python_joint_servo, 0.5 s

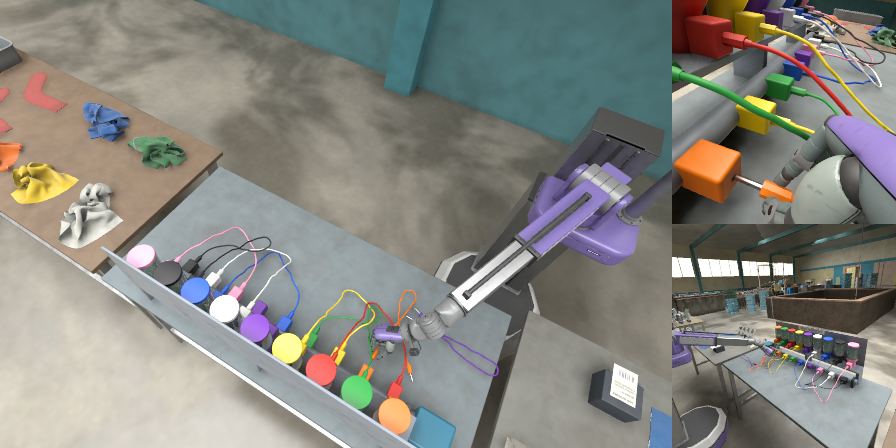R joints 22 76 256 -37 -40 97, 831 -371 55, 50 1 -87, 4 -100 1, 0, tips 16 34 122, 17 59 122, 7 32 70, -8 28 64, -17 31 56. Torso joints 704. Base. Camera 1222 -362 1309, -50 -26 -83, -54 84 6
arm.servo_j([0.379, 1.320, 0.256, -0.651, -0.700, 1.698])
arm.gripper.move(0.000)
arm.move_thumb(0.016, 0.034, 0.122)
arm.move_index(0.017, 0.059, 0.122)
arm.move_middle(0.007, 0.032, 0.070)
arm.move_ring(-0.008, 0.028, 0.064)
arm.move_little(-0.017, 0.031, 0.056)
torso.move(0.704)
base.move(0.000, 0.000, 0.000)

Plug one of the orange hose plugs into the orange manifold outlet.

arm.servo_j([0.373, 1.323, 0.263, -0.651, -0.707, 1.698])
arm.move_thumb(0.017, 0.056, 0.114)
arm.move_index(0.019, 0.044, 0.117)
arm.move_ring(-0.008, 0.028, 0.063)
arm.move_little(-0.017, 0.031, 0.057)
